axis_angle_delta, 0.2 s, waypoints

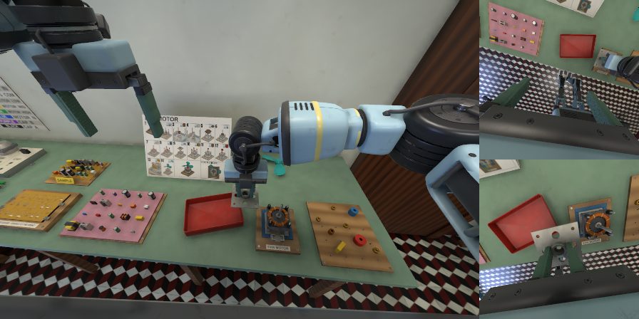R 443 -6 200, 0 -1 -100, -1 -100 1, 27. L 377 211 463, 0 0 -100, 0 -100 0, 110. Base. Head 2 42. Camera 145 2 607, 74 3 -67, 3 -100 0

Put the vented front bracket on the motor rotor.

right position: 0.0 0.1 0.0; rotation: -1.00 -0.06 0.07 0.1; gripper: 2.1
left position: 0.0 0.1 0.0; rotation: -0.95 -0.28 0.14 0.1
base: -0.1 -2.8 -0.9
